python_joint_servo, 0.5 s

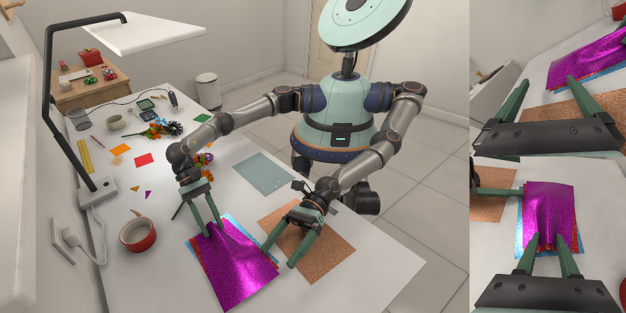R joints 87 51 -65 46 -72 73 -49, 645 -397 760, 55 48 -69, 66 -75 0, 34. L joints 81 -23 -73 24 -162 16 26, 708 -219 773, 82 -54 -17, -56 -72 -42, 80. Torso joints 22. Camera 1023 -199 1319, -76 -22 -61, -19 98 -11
right.servo_j([1.527, 0.892, -1.142, 0.802, -1.263, 1.282, -0.863])
right.gripper.move(0.034)
left.servo_j([1.419, -0.410, -1.275, 0.419, -2.832, 0.286, 0.455])
left.gripper.move(0.080)
torso.move(0.022)

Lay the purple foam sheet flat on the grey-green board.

right.servo_j([1.567, 0.877, -1.146, 0.777, -1.278, 1.317, -0.852])
right.gripper.move(0.033)
left.servo_j([1.415, -0.406, -1.280, 0.425, -2.832, 0.292, 0.450])
